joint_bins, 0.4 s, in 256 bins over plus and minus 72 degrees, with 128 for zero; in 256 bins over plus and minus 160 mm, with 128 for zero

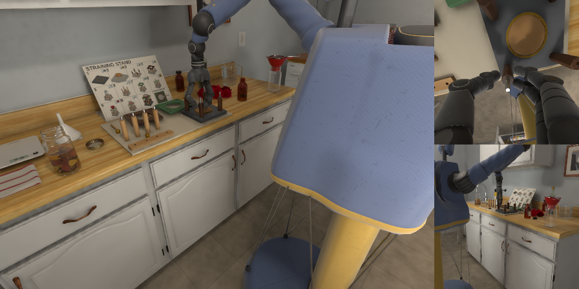R joints 130 25 -122 122 -60 23 -53, 624 -69 1015, 0 1 -100, -55 -83 -1, 24, tips 0 -24 177, 15 23 178, -15 23 178. Torso joints 622. Base. Camera -37 776 1426, 48 -71 -52, -84 -54 -2

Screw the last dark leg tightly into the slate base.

131 126 123 129 133 129 56 40 128 128 128 128 128 128 128 128 128 129 128 128 128
